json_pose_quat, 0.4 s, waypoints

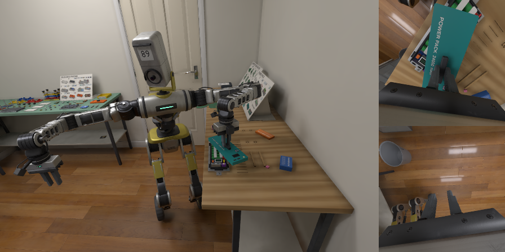R 361 -539 92, -1 0 -100, -17 -99 0, 27. L 378 240 104, 1 0 -100, -12 99 0, 13. Base. Camera 1075 -76 612, -87 18 -46, 24 97 -9
{"right": {"position": [0.361, -0.539, 0.092], "rotation": [0.001, 0.996, -0.086, -0.003], "gripper": 0.027}, "left": {"position": [0.378, 0.240, 0.104], "rotation": [0.003, -0.062, 0.998, 0.002], "gripper": 0.013}, "base": [0.000, 0.000, 0.000]}

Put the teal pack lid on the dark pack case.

{"left": {"position": [0.306, 0.164, 0.083], "rotation": [-0.002, 0.171, 0.985, 0.001], "gripper": 0.000}}
